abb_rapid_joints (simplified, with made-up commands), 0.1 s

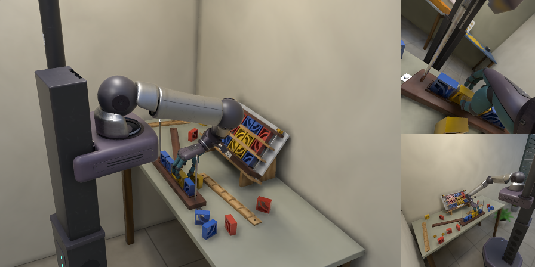R joints 17 105 58 67 -46 88 -133, 380 150 71, -29 5 -96, -95 13 29, 34, tips 15 22 124, 23 71 125, 6 71 125, -10 40 62, -22 40 56. Torso joints 889. Base. Camera -363 -1013 960, 51 73 -45, 83 -56 4
MoveAbsJ [17.0,104.8,58.4,67.4,-46.1,87.7,-132.9], v10, fine, tool0;
g_MoveTo 34.2;
Set_thumb [14.8,22.1,124.1];
Set_index [23.4,71.4,125.0];
Set_middle [6.3,71.2,124.9];
Set_ring [-9.8,40.3,62.0];
Set_little [-22.0,39.6,56.5];
Set_torso [888.7];
Set_base [0.0,0.0,0.0];

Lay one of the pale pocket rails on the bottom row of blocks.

MoveAbsJ [17.4,103.8,58.7,68.4,-45.7,87.9,-132.4], v40, fine, tool0;
g_MoveTo 34.4;
Set_thumb [14.7,22.1,124.0];
Set_index [23.4,71.6,125.1];
Set_middle [6.3,71.4,125.0];
Set_ring [-9.8,40.8,63.3];
Set_little [-21.5,39.6,58.0];
Set_base [0.1,0.2,0.0];
